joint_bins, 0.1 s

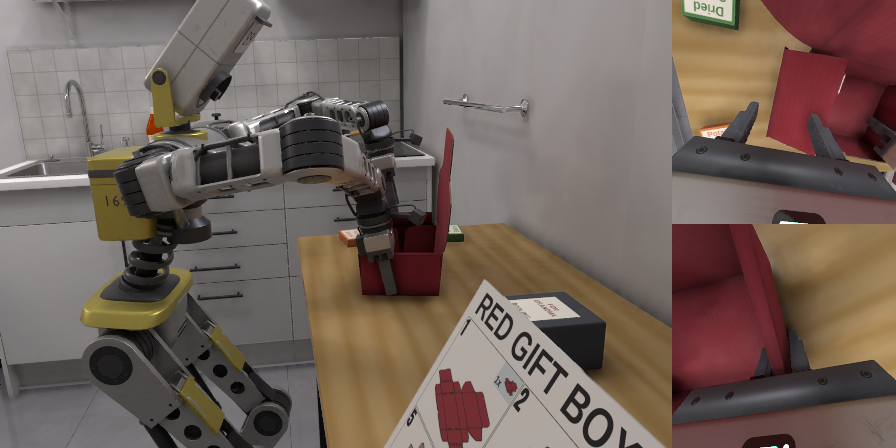R joints 104 23 -115 105 -94 68 -93, 446 -69 19, 20 -2 -98, -10 -99 0, 15. L joints 108 44 -100 106 -87 82 -124, 470 170 130, 21 -2 -98, -9 -100 0, 69. Torso joints 333. Base. Camera 383 -1099 428, -4 96 -26, 100 3 -4

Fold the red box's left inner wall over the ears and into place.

128 128 128 128 128 128 128 35 125 121 127 127 126 127 134 174 128 128 128 128
